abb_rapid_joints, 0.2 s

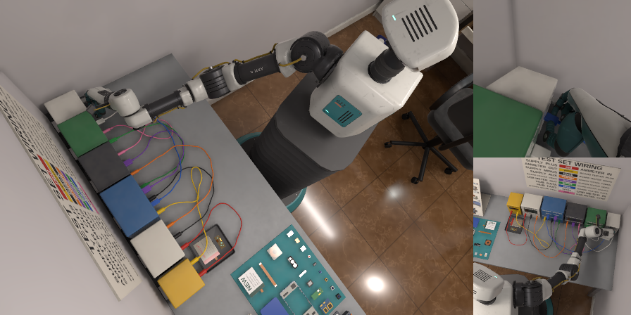R joints 28 37 51 -11 -60 105, 484 -691 35, 39 -17 -90, -26 -96 7, 4, tips 19 33 107, 18 59 108, 6 45 63, -10 43 55, -22 42 51. Torso joints 334. Base. Camera 661 -114 1118, -34 -5 -94, -61 77 18
MoveAbsJ [28.4,36.7,50.8,-11.4,-60.3,105.1], vmax, fine, tool0;
g_MoveTo 4.4;
Set_thumb [18.7,32.7,106.5];
Set_index [18.3,59.3,107.8];
Set_middle [6.4,44.9,62.9];
Set_ring [-10.0,43.4,55.4];
Set_little [-22.0,41.7,50.9];
Set_torso [334.5];
Set_base [0.0,0.0,0.0];

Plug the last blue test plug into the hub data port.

MoveAbsJ [29.5,36.3,49.5,-11.8,-59.7,104.8], vmax, fine, tool0;
g_MoveTo 0.0;
Set_thumb [21.4,50.2,97.2];
Set_index [22.3,41.9,96.0];
Set_middle [6.4,44.9,62.3];
Set_ring [-10.1,43.0,55.5];
Set_little [-21.2,40.8,51.5];
Set_base [-0.2,0.1,0.0];
